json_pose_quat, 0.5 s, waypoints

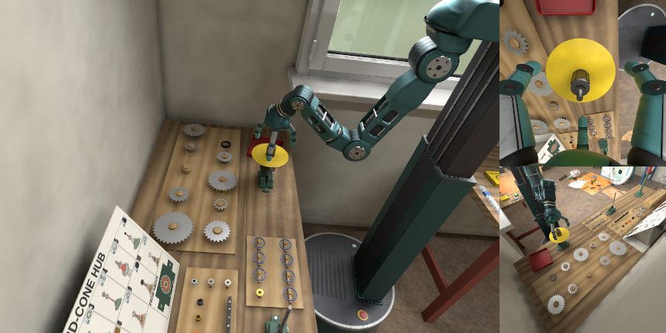R 468 -32 193, 0 0 -100, -82 58 0, 139, tips 0 -78 152, 68 39 152, -67 39 153. Base. Camera 494 935 914, 4 -75 -66, -98 -14 11
{"arm": {"position": [0.468, -0.032, 0.193], "rotation": [0.001, -0.460, 0.888, 0.001], "gripper": 0.139, "thumb": [0.000, -0.078, 0.152], "index": [0.068, 0.039, 0.152], "middle": [-0.067, 0.039, 0.153]}, "base": [0.000, 0.000, 0.000]}

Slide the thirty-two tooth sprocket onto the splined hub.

{"arm": {"position": [0.468, -0.032, 0.247], "rotation": [-0.001, -0.483, 0.876, 0.002], "gripper": 0.138, "thumb": [0.000, -0.077, 0.153], "index": [0.067, 0.039, 0.152], "middle": [-0.067, 0.039, 0.152]}}
